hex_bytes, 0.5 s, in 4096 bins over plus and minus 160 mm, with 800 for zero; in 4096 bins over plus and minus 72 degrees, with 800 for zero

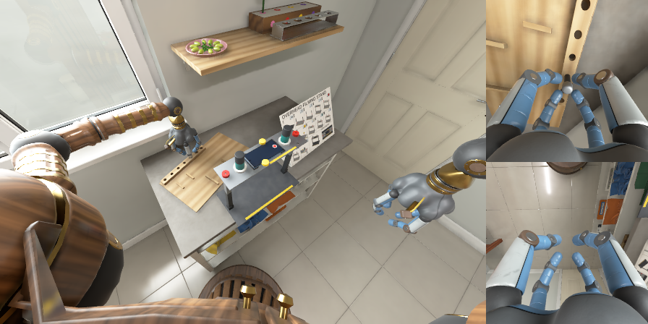R 481 557 222, 0 100 0, 19 0 98, 38, tips 0 -29 179, 28 0 179, 0 29 178, -28 0 179. L -296 730 640, 0 100 0, -93 0 -38, 34, tips 0 26 179, 27 0 179, 0 -27 179, -27 0 179. Base. Camera 807, 0 79 61, 100 0 0

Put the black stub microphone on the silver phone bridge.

800800800800800800CE18008008008008008008008008008008008008047FC80B800800800EB88007B18027C280180180084A80183E800802800800800
